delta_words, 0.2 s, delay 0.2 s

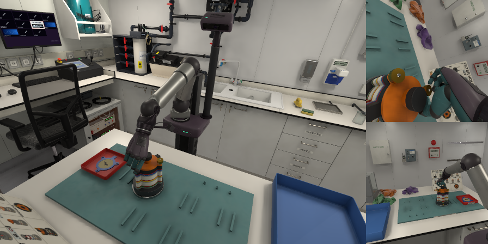R -157 498 526, -34 94 -3, 11 1 -99, 20, tips 16 23 106, 17 72 108, 6 43 74, -10 40 65, -21 39 59. Base. Camera 661, 3 47 88, 100 -6 0

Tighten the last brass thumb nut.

R right 1 near 1 ccw 18 open 1t500500500i500501500m500500500r500500500l500500500 B500500500
